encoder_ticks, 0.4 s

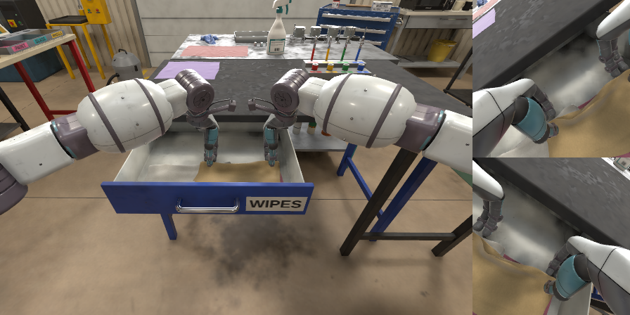R joints 115 36 -82 89 69 -81 54, 827 -116 756, -37 1 -93, 93 -1 -37, 16, tips 22 40 154, 30 75 156, 6 78 155. L joints 110 32 -75 88 64 -86 52, 827 87 755, -37 1 -93, -93 2 37, 19, tips 22 -40 153, 30 -80 156, 6 -79 154. Torso joints 276. Base. Head 0 40. Camera 264 0 1234, 77 0 -64, 0 -100 0
3353,2457,1115,3055,2829,1121,2658,16,22,40,154,30,75,156,6,78,155,3296,2416,1199,3045,2774,1068,2635,19,22,-40,153,30,-80,156,6,-79,154,276,0,0,2048,2048,2504

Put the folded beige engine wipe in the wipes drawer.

3355,2459,1117,3063,2823,1119,2669,46,22,25,154,30,91,155,6,91,154,3299,2417,1202,3051,2772,1066,2638,46,22,-25,153,30,-91,155,6,-92,154,276,0,0,2048,2047,2504
